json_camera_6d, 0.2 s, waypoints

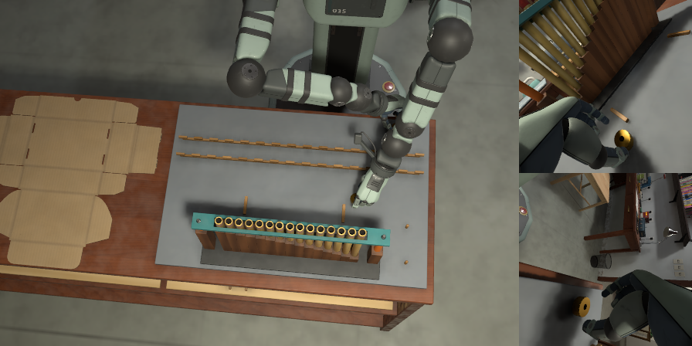R 370 -138 1740, 35 64 68, 77 -61 17, 27, tips 13 12 105, 13 67 106, 6 36 62, -8 34 55. L 255 59 1676, -14 27 95, 35 -88 31, 27, tips 13 -12 104, 13 -66 105, 6 -37 62, -8 -33 55. Base. Camera 1664, -5 -33 -94
{"right": {"position": [0.370, -0.138, 1.740], "rotation": [-0.528, -0.470, 0.708, 0.775, -0.608, 0.174], "gripper": 0.027, "thumb": [0.013, 0.012, 0.105], "index": [0.013, 0.067, 0.106], "middle": [0.006, 0.036, 0.062], "ring": [-0.008, 0.034, 0.055]}, "left": {"position": [0.255, 0.059, 1.676], "rotation": [-0.924, -0.381, -0.028, 0.355, -0.884, 0.305], "gripper": 0.027, "thumb": [0.013, -0.012, 0.104], "index": [0.013, -0.066, 0.105], "middle": [0.006, -0.037, 0.062], "ring": [-0.008, -0.033, 0.055]}, "base": [0.000, 0.000, 0.000]}

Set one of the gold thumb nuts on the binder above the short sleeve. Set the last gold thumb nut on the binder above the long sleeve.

{"right": {"position": [0.371, -0.129, 1.760], "rotation": [-0.523, -0.480, 0.704, 0.778, -0.606, 0.166], "gripper": 0.027, "thumb": [0.013, 0.013, 0.105], "index": [0.013, 0.066, 0.106], "middle": [0.006, 0.037, 0.062], "ring": [-0.008, 0.034, 0.054]}, "left": {"position": [0.256, 0.065, 1.697], "rotation": [-0.924, -0.380, -0.027, 0.355, -0.884, 0.305], "gripper": 0.027, "thumb": [0.013, -0.013, 0.104], "index": [0.013, -0.067, 0.105], "middle": [0.006, -0.037, 0.062], "ring": [-0.008, -0.033, 0.055]}, "base": [0.000, 0.000, 0.000]}
